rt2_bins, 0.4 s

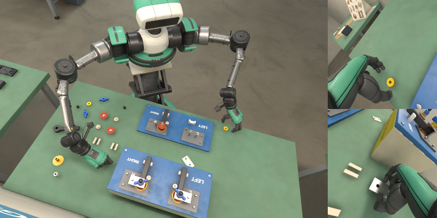R 586 -415 20, 1 0 -100, 67 74 0, 19, tips 17 23 107, 17 69 108, 6 45 64, -10 43 56, -22 42 52. L 601 294 46, 1 -1 -100, -90 -44 0, 57, tips 15 -11 124, 24 -83 125, 6 -83 125, -10 -40 66, -22 -40 59. Base. Camera 921 -288 990, -47 23 -85, 32 95 8

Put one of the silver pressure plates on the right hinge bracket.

0 112 146 138 127 129 210 245 128 128 128 128 128 128 128 128 128 128 128 128 128 128 128 128 128 128 128 128 128 101 128 128 128 128 128 128 128 128 128 128 128 128 128 128 128 128 128 128
